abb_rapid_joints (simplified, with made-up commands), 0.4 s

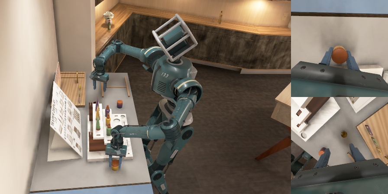R joints 85 59 -82 113 89 -94 3, 420 -257 149, 0 0 -100, 77 -64 0, 62. L joints 89 46 -114 94 74 -71 116, 495 291 8, 11 21 -97, 88 -47 0, 41. Torso joints 437. Base. Camera 860 1216 1188, -39 -72 -58, -91 41 10
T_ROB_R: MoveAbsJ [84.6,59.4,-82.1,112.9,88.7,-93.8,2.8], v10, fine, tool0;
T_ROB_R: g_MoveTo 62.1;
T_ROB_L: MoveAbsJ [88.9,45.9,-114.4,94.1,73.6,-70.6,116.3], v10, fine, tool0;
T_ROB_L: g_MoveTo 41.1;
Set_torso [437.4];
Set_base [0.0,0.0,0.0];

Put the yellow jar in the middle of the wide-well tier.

T_ROB_L: MoveAbsJ [90.6,46.8,-113.5,95.5,74.6,-72.6,115.8], v50, fine, tool0;
T_ROB_L: g_MoveTo 31.2;
